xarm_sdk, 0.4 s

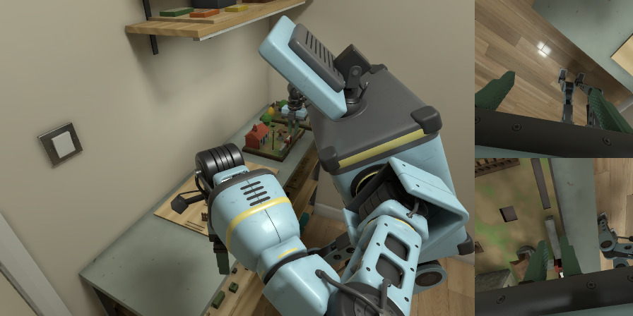R 200 -532 70, 0 0 -100, -91 42 0, 19. L 408 301 244, -1 0 -100, 0 -100 0, 110. Base. Camera 330 702 741, 10 -82 -56, -100 -9 -4
right.set_servo_cartesian([199.5, -531.8, 69.6, 179.8, 0.0, -114.7])
right.set_gripper_position(146)
left.set_servo_cartesian([407.9, 301.1, 244.4, -179.8, 0.4, 0.1])
left.set_gripper_position(850)
base.move(0.0, 0.0, 0.0)

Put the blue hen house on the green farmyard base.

right.set_servo_cartesian([242.4, -498.8, 130.2, 179.8, 0.0, -109.1])
right.set_gripper_position(220)
left.set_servo_cartesian([408.0, 301.2, 244.3, -179.8, 0.4, 0.1])
base.move(0.1, 0.1, 0.0)
